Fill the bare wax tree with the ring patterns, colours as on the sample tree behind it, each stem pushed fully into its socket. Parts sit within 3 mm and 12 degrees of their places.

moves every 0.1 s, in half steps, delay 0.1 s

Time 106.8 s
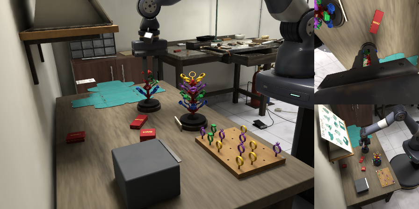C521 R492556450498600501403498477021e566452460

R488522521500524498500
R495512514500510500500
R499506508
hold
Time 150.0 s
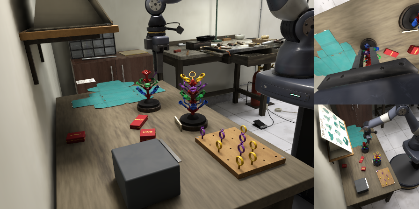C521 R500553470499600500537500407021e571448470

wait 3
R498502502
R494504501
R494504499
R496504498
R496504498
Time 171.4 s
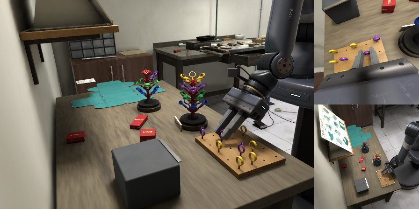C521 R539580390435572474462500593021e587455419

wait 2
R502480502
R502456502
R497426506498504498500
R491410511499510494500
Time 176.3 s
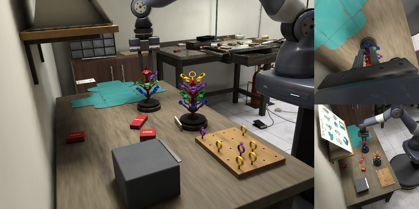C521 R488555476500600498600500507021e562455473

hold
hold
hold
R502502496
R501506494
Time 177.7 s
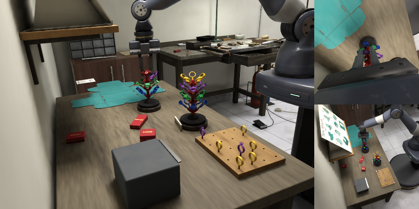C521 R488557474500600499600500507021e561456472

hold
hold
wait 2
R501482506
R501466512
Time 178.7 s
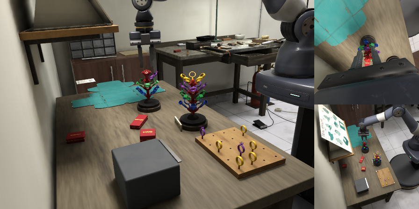C521 R489548474498600498599502512027e565453472

R546458402500446520500
R554460385502438524500
R558466379503438526500
R560472377505438527500
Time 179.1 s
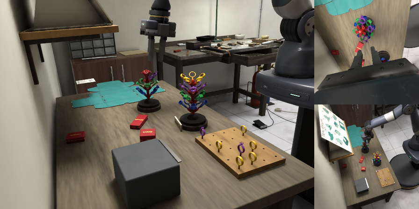C521 R499539452483598495584517551027e580441465

R560482381507440527500
R560490381509440527500
R564500378513440529500
R564512380515444530500
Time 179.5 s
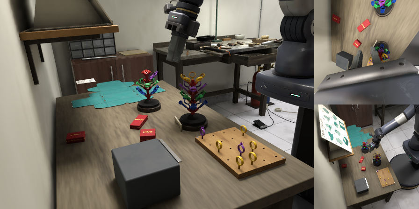C521 R513536426466594490548526584027e596434458

R566526382515446530500
R563538390515450530500
R560546401513456527500
R553548415512462523500
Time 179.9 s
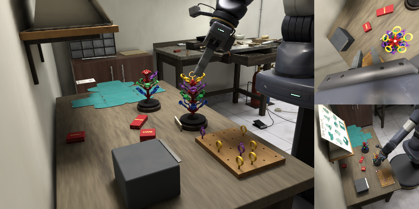C521 R527543400451586485506521598027e602433450

R545550428510470519500
R543552434510474519500
R543556436510474521500
R543562436510474521500
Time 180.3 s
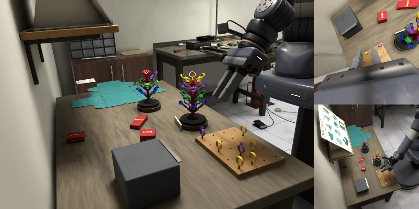C521 R537554385442579480481511597027e601437437

R538564443510476519500
R533562453507480515500
R521550470503488510500
R510538485501494506500
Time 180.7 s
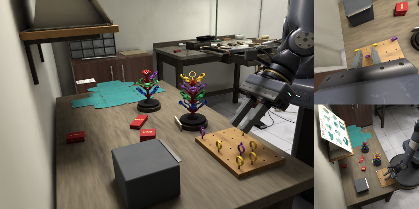C521 R545568373436573475464501593027e600447421

R504524496
R502512500
R500504502
hold
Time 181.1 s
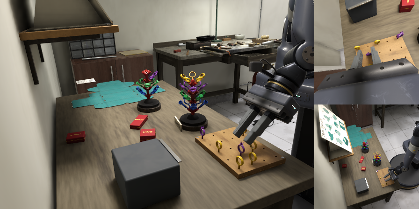C521 R546573372435572474463500593027e599452415

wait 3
R500498504
R497498506
hold
hold
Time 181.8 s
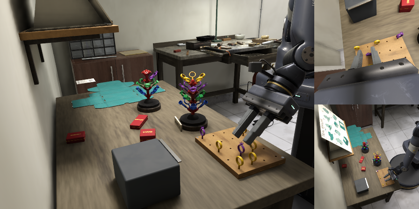C521 R546573372435572474463500593027e598452415

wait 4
R500506502
R500512502
R500518502
R500522500
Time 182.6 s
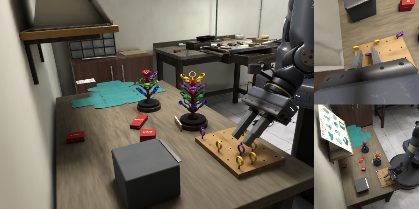C521 R546574372435572474463500593027e598453414

R502520502
R502516502
R500510502
R500504502
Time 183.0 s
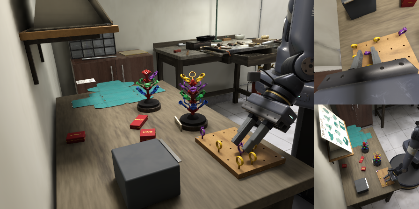C521 R546579372435572474463500593027e596456411

hold
hold
R500500502500500500493
hold
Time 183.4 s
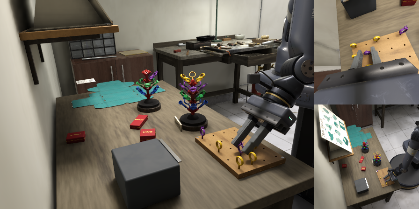C521 R546579372435572474463500593027e596457411

hold
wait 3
R502478502
R500458502
R497438506496504498500
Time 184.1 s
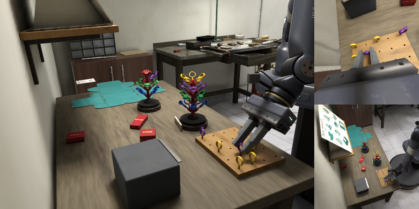C521 R546578372435572474463500593021e597456412

R493428513489514493500
R483426528470538481500
R472432541455562471500
R465438551447574467500
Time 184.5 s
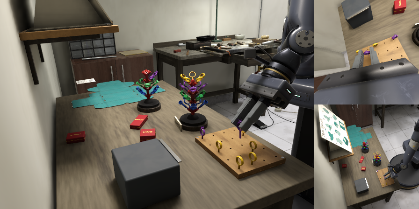C521 R544564375437574475477513596021e600445423

R462444555443582464500
R462454557445584464500
R460458556445586464500
R462462559447586467500
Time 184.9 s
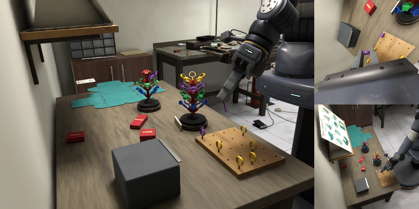C521 R536552386444580480540548578021e601437438

R462468559451588467500
R462472559453590467500
R462476559455590467500
R462480559459592470500
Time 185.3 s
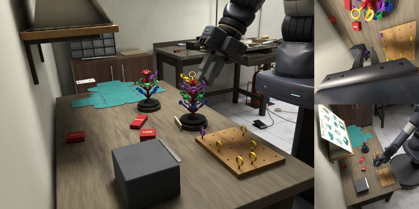C521 R527544398452586483585550514021e601434447

R460484556461592470500
R458486558463596470500
R458490560465596472500
R460494558469598473500
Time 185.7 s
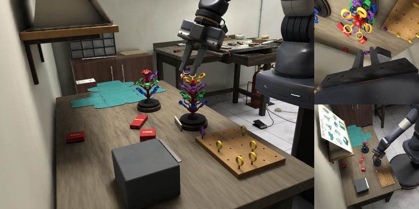C521 R518541410462592486577523441021e598434452

R460496556471598473500
R458498556474600475500
R456502558476602476500
R456506556480600478500
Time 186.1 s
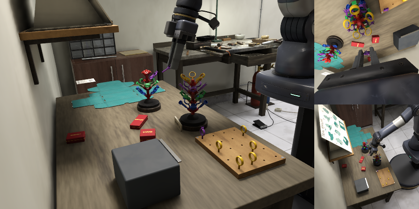C521 R509540423473596490516494401021e590437455

R456508554482602478500
R456512554486602481500
R458514554488604483500
R459516552490604483500
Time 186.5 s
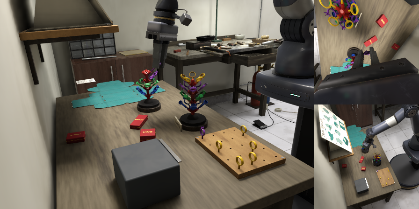C521 R499542435483598494441485420021e580442457

R457518552492606483500
R459520550495604485500
R459522550497606486500
R465524547499596488500
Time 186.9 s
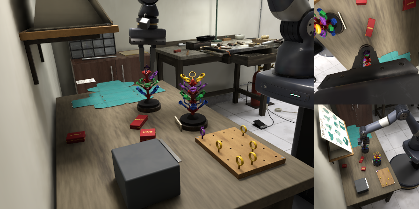C521 R489546446493600498401493487021e568450460

R470526541501584492500
R481522532503560494500
R492518523502538496500
R501512514502518500500
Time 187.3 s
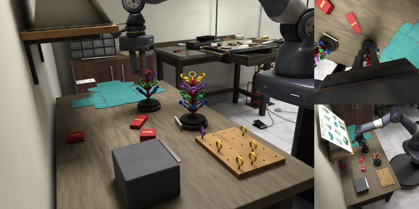C521 R482551454500600501412500547021e559459462

R503506508
hold
hold
hold
